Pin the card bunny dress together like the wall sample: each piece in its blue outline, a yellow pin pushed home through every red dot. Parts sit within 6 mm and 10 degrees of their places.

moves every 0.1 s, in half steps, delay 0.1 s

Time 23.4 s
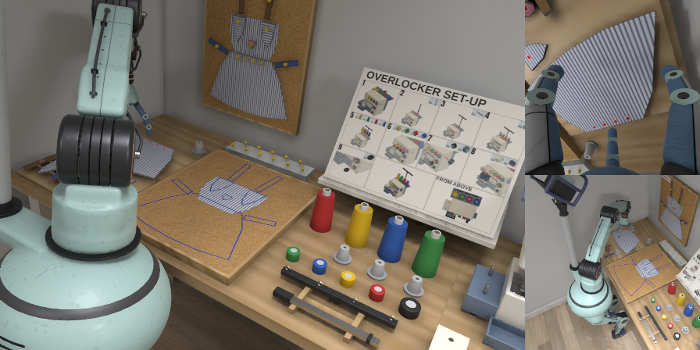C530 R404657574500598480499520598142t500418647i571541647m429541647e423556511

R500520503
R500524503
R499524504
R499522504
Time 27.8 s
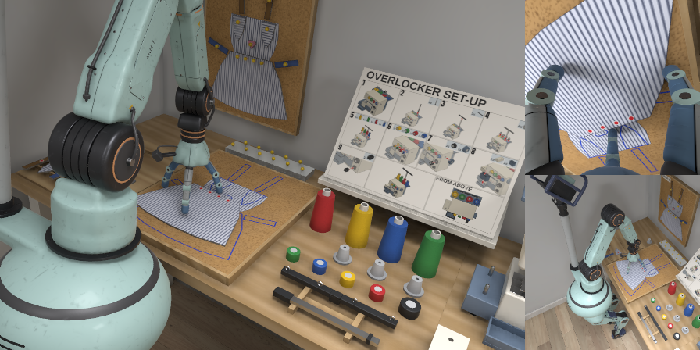C530 R465664506499600491500509600142t500418647i572542646m429541646e456521479

R503502490
R504502478i496496503
R505504471
R506504469i496495503
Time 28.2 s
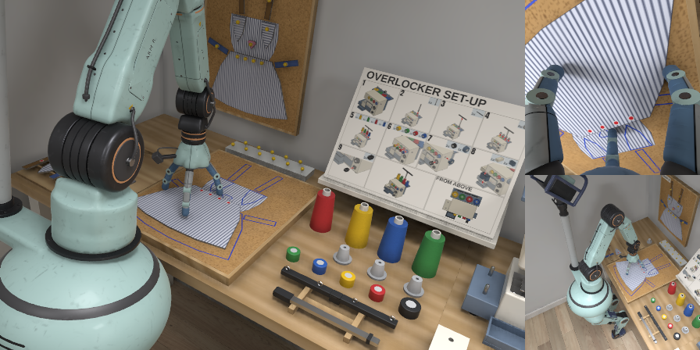C530 R466664503499600491500509600142t500418647i572543646m429541646e456521478

R505504471i495494503
R504504475497498498500i494493503
R502504484
Ri493492504
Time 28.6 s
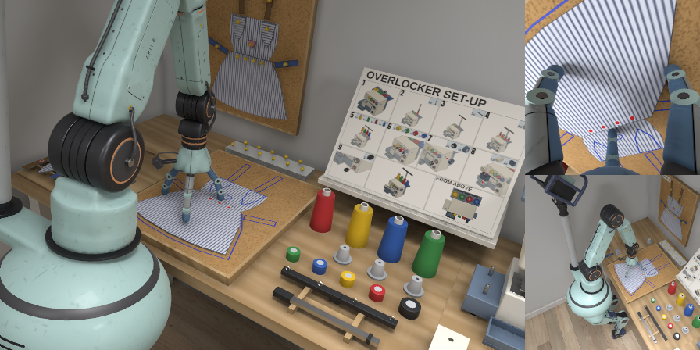C530 R466664498499600491500509600142t500418647i573543646m429541646e457520476

Rm501500501
Ri492491504
R500502497
R500502493i491491504
R504504488i492492504
R504504485498498499500
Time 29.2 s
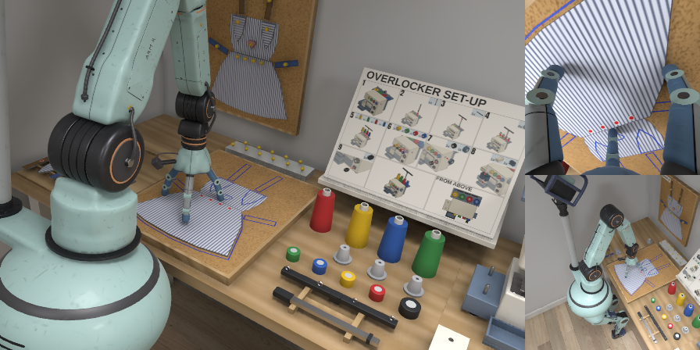C530 R467664497499600491500509600142t500418647i572541646m429542647e457519475

R503500487i492493503m501499501
R499486494m502498501
R495470504497498498500t500506500i491495501m506496500
R479456511498496499500t500512500i492497498m510494499
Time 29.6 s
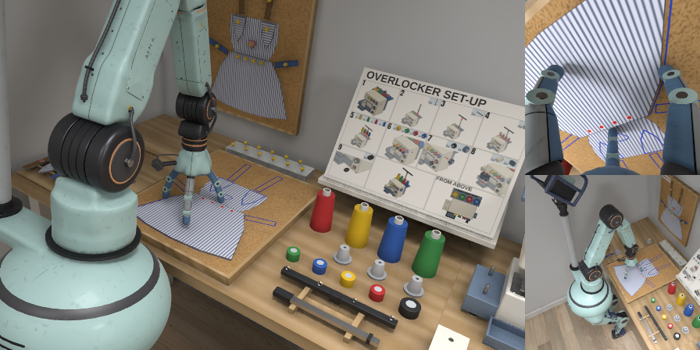C530 R467662495499600491499509600142t500418647i565535649m430541647e455517472

R462454516t500512500i494499498
R451470521500496500500t500510500i494498498m508495499
R447494523502494501500t500507500i492496499m510494500
R446504524502492501500t500506500i491495500m511494500
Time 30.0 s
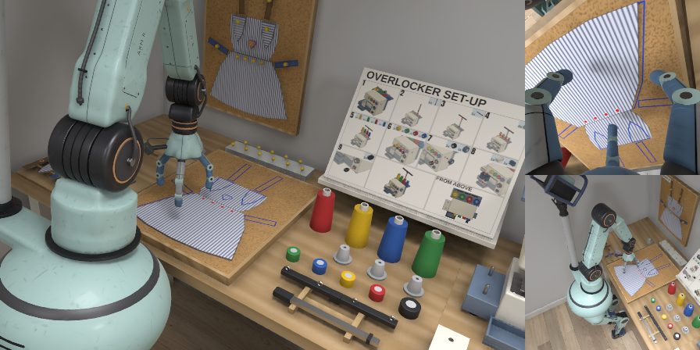C530 R458654498500600491496509600118t500432647i557532647m441534647e449514468

R444506523502492501500t500506500i490495500m511494500
R446506521502492501500t500507500i490494500m510494500
R446506521502492501500t500507500i490495500m510494500
R446506521502492501500t500508500i490494498m510494499
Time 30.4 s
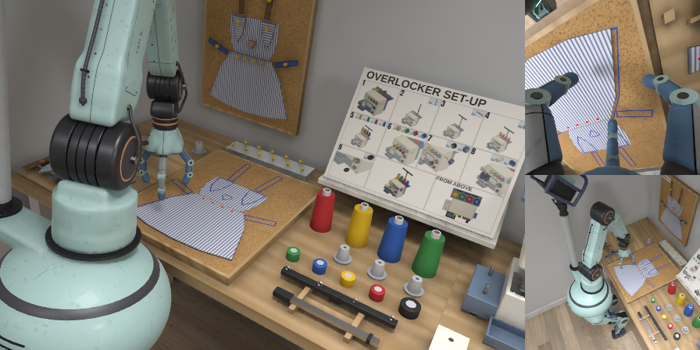C530 R446655503500600492490508599094t500440647i545526647m454527647e445515471

R446504521503492502500t500508500i490494494m510494495
R444504523503492502500t500509500i490494490m510494491
R444506523502494501500t500509500i490494488m511494488
R446506521502494501500t500511495i496498494m504498494
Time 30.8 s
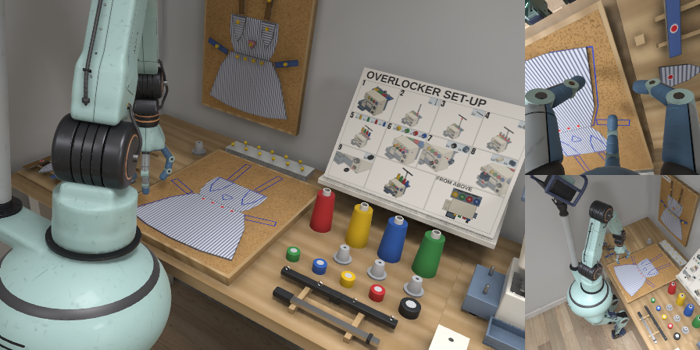C530 R434656508500600493484507599067t500450647i532519640m467519640e440516475

R446504521502492501500t500512491i497498495m504498494
R446504521502492501500t500512488
R446506521502492501500t500510493i496498497m504498497
R444506523502492501500t500510499i489494494m511493494
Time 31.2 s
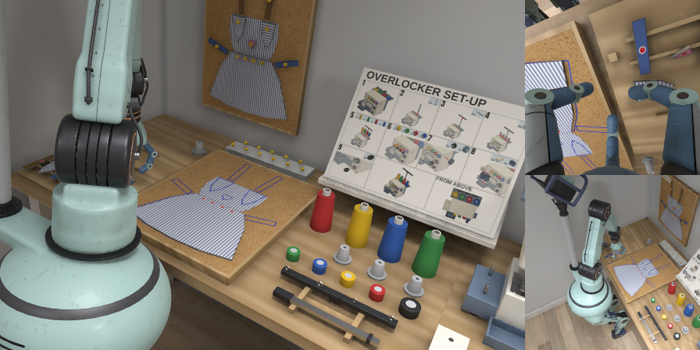C530 R422657513501600494479506598050t500465637i528516633m472516633e434518479

R444506523502492501500t500499501i500501500m500499500
R446506521503492502500t500500497i502501501m499501501
R446504521503494502500t500497497m494503503
R446504521502494501500t500500497i503501501m497502501
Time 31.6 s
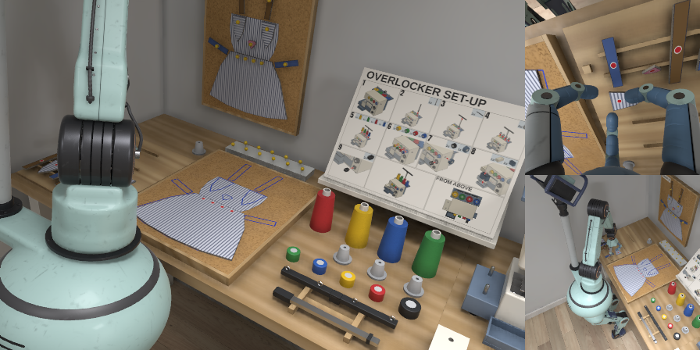C530 R410659518500600496473504596044t500469635i525515632m475514632e428521482

R444506523502492501500t500500498
R444506523502492501500
R446504521502492501500
R446504521502492501500
